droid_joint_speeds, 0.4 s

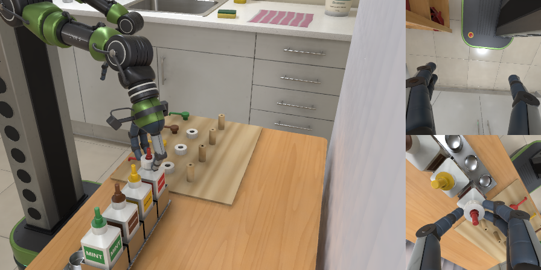R joints 16 8 79 -14 -53 -155, 537 -375 915, -6 4 -100, -81 59 7, 34, tips 0 -26 145, 12 25 146, -12 25 146. L joints 1 -33 96 0 -103 -1, 122 222 820, 0 0 -100, -100 0 0, 126, tips 0 75 145, 12 -74 147, -12 -74 147. Torso joints 825. Base. Camera 871 -1015 1394, -27 82 -50, 95 31 1

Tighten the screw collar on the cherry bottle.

[-0.11, 0.11, -0.14, -0.63, -0.51, 1.40, 0.87, 0.000, 0.018, -0.005, 0.000, -0.012, -0.005, 0.000, -0.014, -0.004, 0.00, 0.00, 0.00, 0.00, 0.00, 0.00, 0.00, 0.000, 0.000, 0.000, 0.000, 0.000, 0.000, 0.000, 0.000, 0.000, 0.000, 0.000, 0.000, 0.000]
